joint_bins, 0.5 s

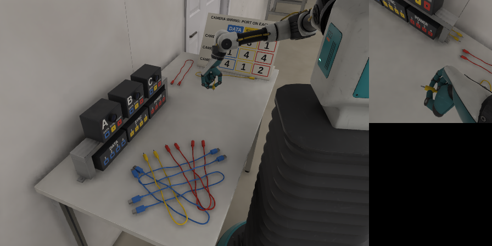R joints -15 65 101 72 -65 23, 343 -457 69, -39 33 -86, 88 -13 -45, 2, tips 18 34 106, 19 57 108, 6 45 63, -10 43 56, -22 42 51. Torso joints 452. Base. Camera 363 649 722, 8 -78 -62, -99 -11 1

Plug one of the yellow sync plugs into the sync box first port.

126 113 154 62 97 221 0 128 128 129 128 128 128 128 128 128 128 128 128 128 128 128 128 128 128 128
